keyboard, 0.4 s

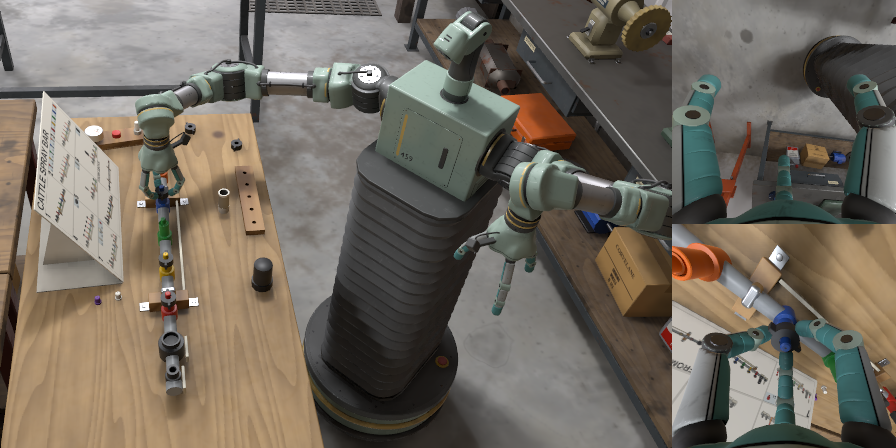R -297 1170 1243, -1 100 -1, 38 -1 -92, 31, tips 0 -24 145, 25 9 146, -16 12 145. L 436 939 844, 0 100 0, -79 0 61, 142, tips 0 82 147, 71 -41 147, -71 -41 147. Base. Camera 2154, 9 70 71, 99 -13 0

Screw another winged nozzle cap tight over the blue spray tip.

R> r5 z11 thumb 0 -6 1 index 1 2 0 middle -5 2 1
